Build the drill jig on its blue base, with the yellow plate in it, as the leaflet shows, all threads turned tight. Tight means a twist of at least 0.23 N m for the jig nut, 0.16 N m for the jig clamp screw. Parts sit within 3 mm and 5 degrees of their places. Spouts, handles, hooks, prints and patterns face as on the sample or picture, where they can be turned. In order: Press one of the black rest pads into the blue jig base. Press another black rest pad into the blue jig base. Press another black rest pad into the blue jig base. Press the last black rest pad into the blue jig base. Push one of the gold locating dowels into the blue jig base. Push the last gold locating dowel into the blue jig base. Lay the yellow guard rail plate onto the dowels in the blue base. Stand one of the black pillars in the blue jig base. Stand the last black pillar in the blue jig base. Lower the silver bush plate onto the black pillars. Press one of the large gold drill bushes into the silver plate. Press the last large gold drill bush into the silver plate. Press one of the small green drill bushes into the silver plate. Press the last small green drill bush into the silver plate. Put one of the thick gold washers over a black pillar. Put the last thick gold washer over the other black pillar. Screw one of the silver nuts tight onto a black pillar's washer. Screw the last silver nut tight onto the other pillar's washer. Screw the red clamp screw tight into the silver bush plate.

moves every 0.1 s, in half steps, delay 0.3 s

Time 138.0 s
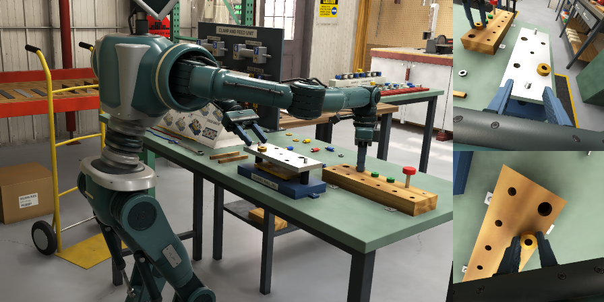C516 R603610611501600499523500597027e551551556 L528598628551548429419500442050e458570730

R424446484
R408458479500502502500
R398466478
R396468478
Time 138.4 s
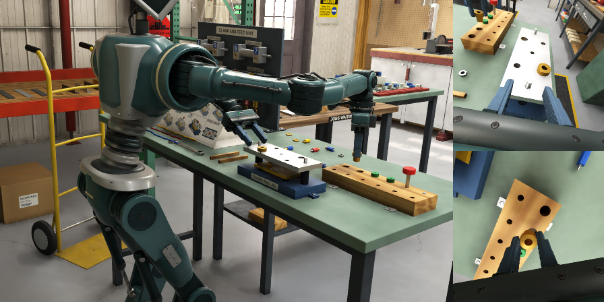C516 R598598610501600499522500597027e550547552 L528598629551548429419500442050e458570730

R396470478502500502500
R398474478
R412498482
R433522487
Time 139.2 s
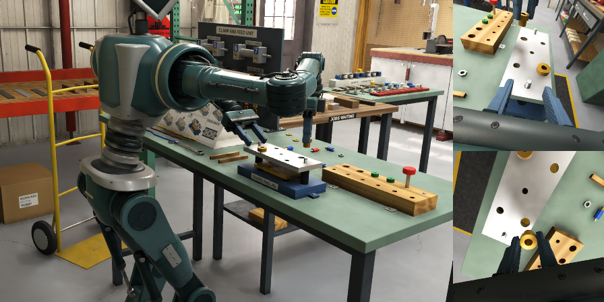C516 R559589601501600499523500597027e536544530 L528598628551548429419500442050e458570730

hold
hold
R500510502
R500518502502500500500
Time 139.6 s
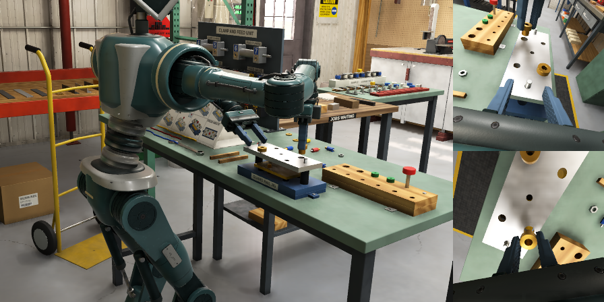C516 R557593600501600500523500597027e535545529 L528598628551548429419500442050e458570730

R500520502
R502518500
R502516500
R500516500
R500516500
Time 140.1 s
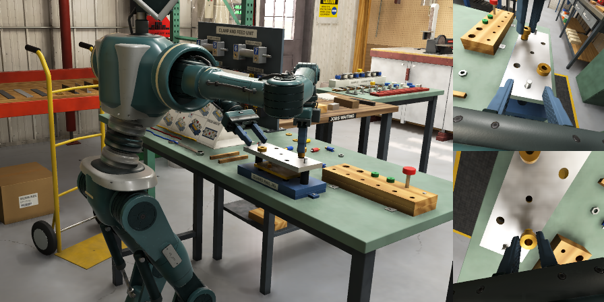C516 R557596601500600500523500597027e535545529 L528598628551548429419500442050e458570730

hold
hold
R500514500500500502510
R500514500500500502507
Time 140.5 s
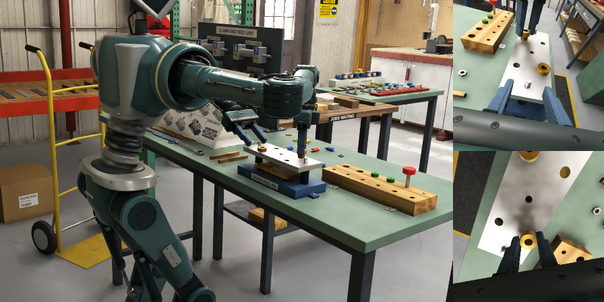C516 R557597601501600501523499597027e534545529 L528598628551548429419500442050e458570730

hold
R502502500
R502494500
R502486500
R502478500
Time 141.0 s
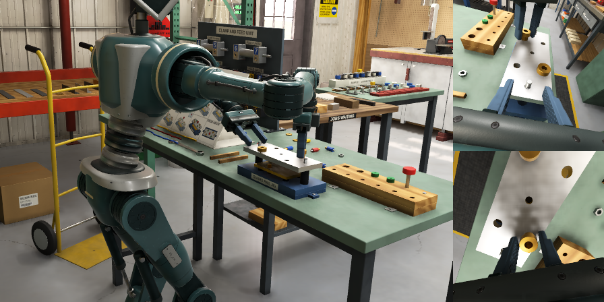C516 R557599601501600500523499597034e535546529 L528598628551548429419500442050e458570730

R502476500
R502482500
hold
hold
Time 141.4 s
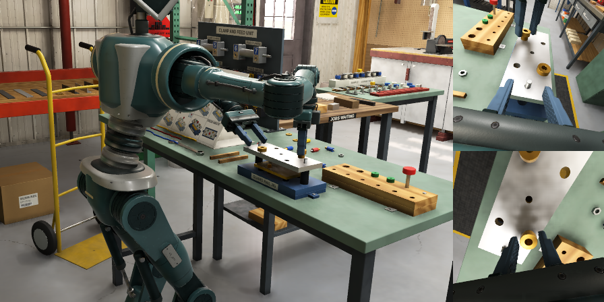C516 R557596601501600500523499597034e535545529 L528598628551548429419500442050e458570730

R502502500500500502479
hold
hold
hold
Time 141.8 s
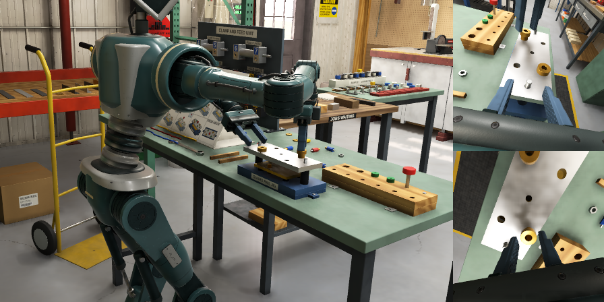C516 R557594601501600500523499597034e535545529 L528598628551548429419500442050e458570730

hold
R500506500
R502512500
R502522500
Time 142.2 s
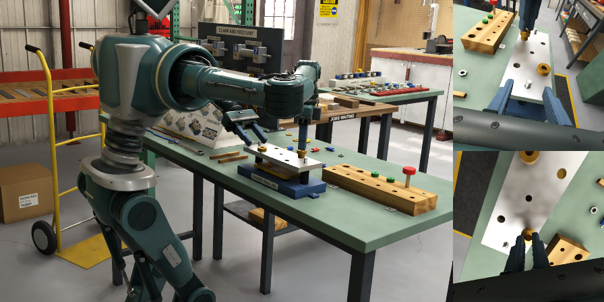C516 R557594601500600500523500597013e535545529 L528598628551548429419500442050e458570730

R502532498
R502542498
R500546498
R502546498
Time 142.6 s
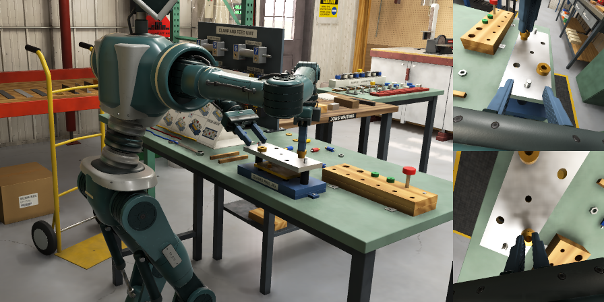C516 R557595601500600501523499597013e535545529 L527598629551548429419500442050e458570730

R502542498
R502542498
hold
hold
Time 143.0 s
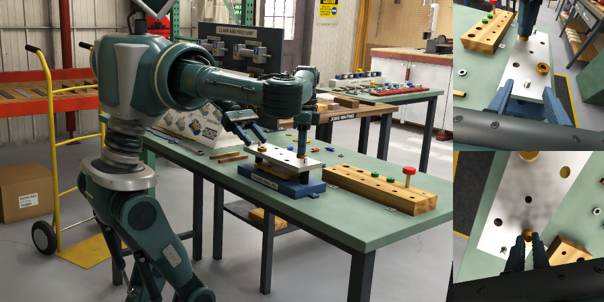C516 R557598601501600501523499597013e535546529 L527598629551548429419500442050e458570730

R502532498
R502520498
R502496498
R510472499
R538454501e511486512 Le502498498
R567454499500500498523
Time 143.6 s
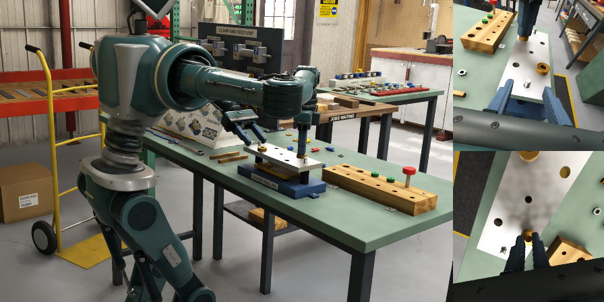C516 R557598601500600501523499597013e535546529 L527598628551548429419500442050e458570730

R591476498
R601498498498500500500
R603510496
R603510496
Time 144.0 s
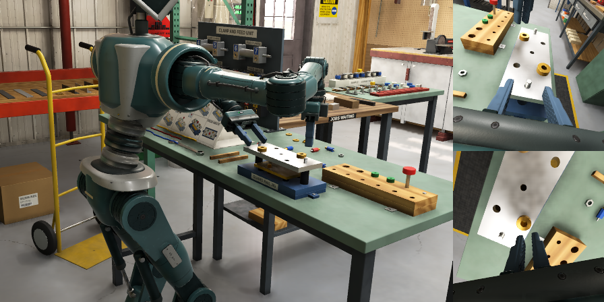C516 R564590601500600501523499597014e537544531 L528598629551548429419500442050e458570731

R603510496
R605512498
R603524498498500498500
R593536499
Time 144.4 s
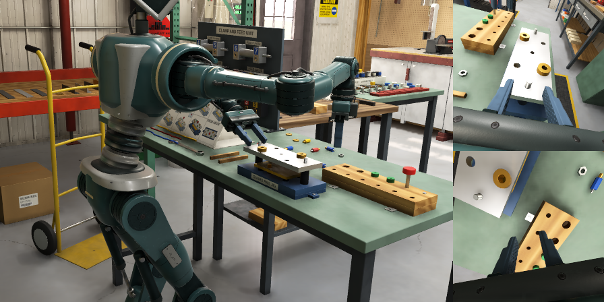C516 R585590600500600500523500597036e543545539 L528598629551548429419500442050e458569730

R569552497
R541558497
R520550499
R508534499
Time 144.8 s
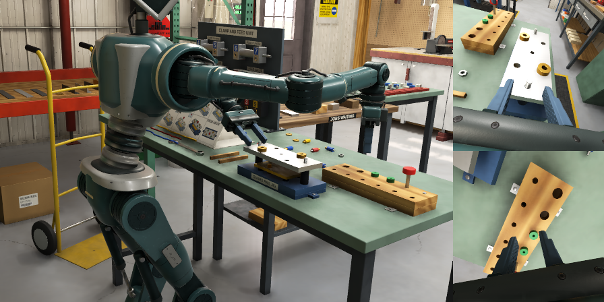C516 R606594600500600500523500597036e549546551 L528598629551548429419500442050e458569730

R502518500
hold
hold
hold
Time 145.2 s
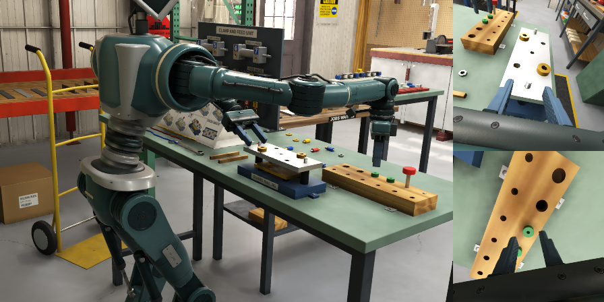C516 R611604600501600500523500597036e551549555 L528598628551548429419500442050e458569730

R500508500
R502518500
R502530500
R502534500
R500530498
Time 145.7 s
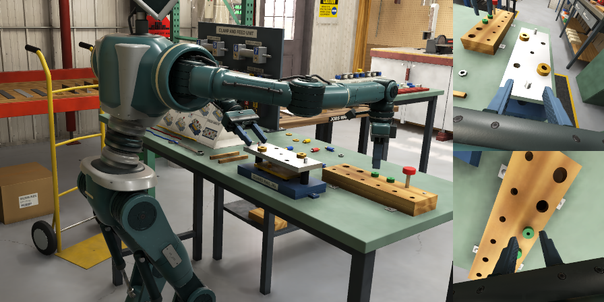C516 R611605600501600500524500597036e551549555 L528598629551548429419500442050e458569730

R502518498500498500500
hold
R500504500
hold
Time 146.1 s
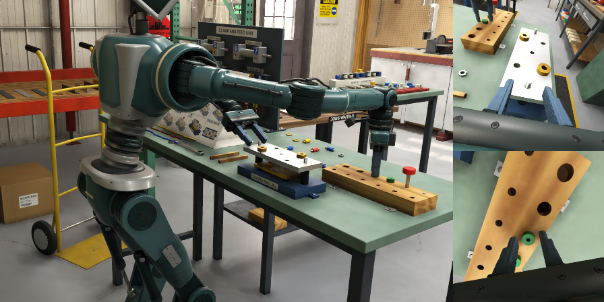C516 R611611600501600500523500597036e551551555 L528598628551548429419500442050e458569730

R500502500500500500464
hold
hold
hold
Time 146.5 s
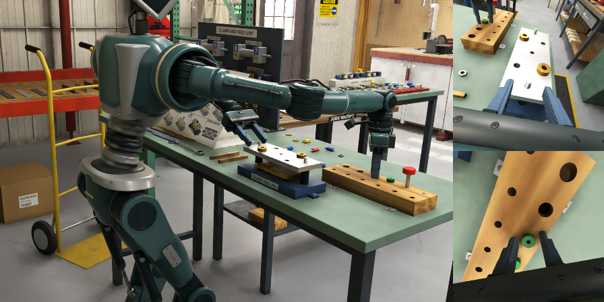C516 R611612600501600500523500597036e551552555 L528598628551548429419500442050e458569730

hold
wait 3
R502490500
R502476500
R500462502
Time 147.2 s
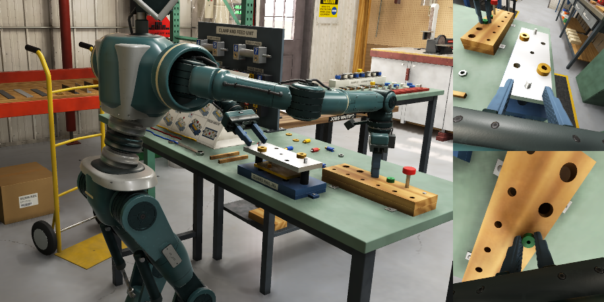C516 R611612600501600500523500597021e551552555 L528598628551548429419500442050e458569730

R494452503
R470444512500496502500
R442444522500492502500
R415456531500488500500e483480459
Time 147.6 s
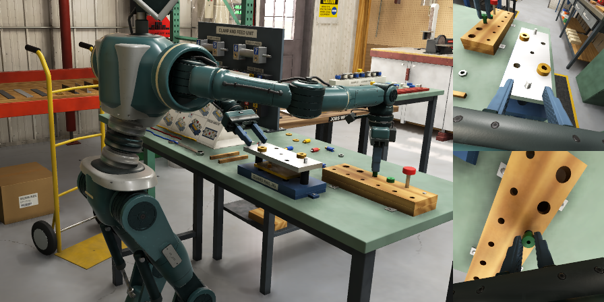C516 R611606600501600500523500597021e551550555 L528598628551548429419500442050e458569730

R400470535500486500500
R394478536500486502500
R394480538500484502500
R396482538500484502500
